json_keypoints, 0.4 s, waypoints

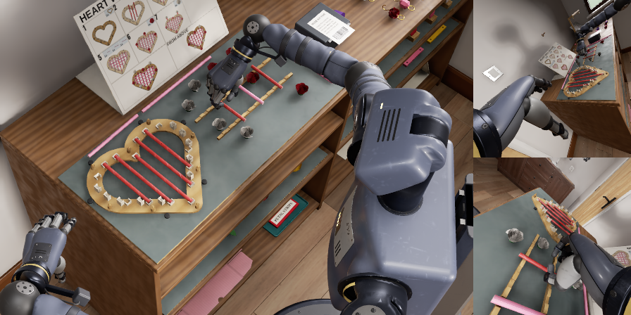R 417 -513 43, 9 13 -99, 54 83 15, 7, tips 18 31 106, 18 63 108, 6 44 74, -10 40 66, -22 39 59. L 660 70 248, -3 -40 -91, -5 91 -40, 96, tips 15 12 123, 21 -106 124, 4 -106 125, -13 -107 122, -28 -104 102. Camera 296 711 1621, 3 -56 -83, -99 -14 5
{"right": {"points": [407.0, -528.3, 161.9, 409.9, -524.5, 41.2, 424.6, -501.9, 45.4], "thumb": [18.0, 31.0, 106.1], "index": [17.9, 63.1, 108.1], "middle": [6.5, 43.7, 74.0], "ring": [-10.1, 40.2, 65.8], "little": [-21.7, 39.2, 59.1]}, "left": {"points": [663.1, 118.4, 357.3, 657.3, 122.8, 224.2, 662.8, 16.8, 271.0], "thumb": [15.1, 12.0, 123.1], "index": [21.1, -105.7, 124.2], "middle": [4.0, -106.2, 125.3], "ring": [-12.5, -106.9, 121.5], "little": [-28.1, -104.4, 102.2]}}

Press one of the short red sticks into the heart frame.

{"right": {"points": [401.9, -536.1, 155.4, 404.4, -532.4, 34.7, 419.1, -509.8, 38.8], "thumb": [18.0, 30.9, 106.1], "middle": [6.4, 43.0, 74.3], "ring": [-10.1, 40.1, 65.6], "little": [-21.5, 39.2, 59.1]}, "left": {"points": [663.4, 118.7, 356.9, 657.6, 123.1, 223.8, 663.2, 17.1, 270.6]}}
